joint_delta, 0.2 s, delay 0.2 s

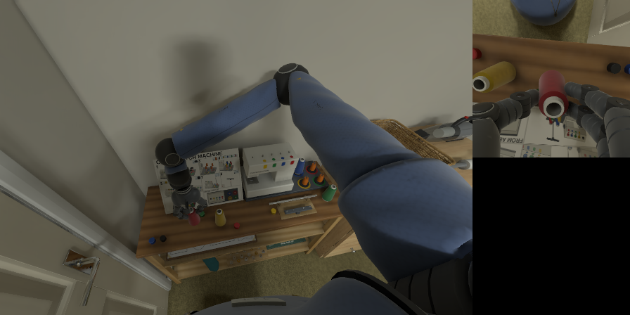R joints 89 11 -111 114 -71 -9 102, 554 90 144, 0 1 -100, 0 100 1, 32, tips 0 -27 176, 15 27 178, -15 27 178. Torso joints 823. Base. Camera 137 -21 881, 68 -15 -71, -22 -98 0

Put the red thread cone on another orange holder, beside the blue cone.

R562578520569481548448485t500512496i500492498m500490497 T502 B500500500
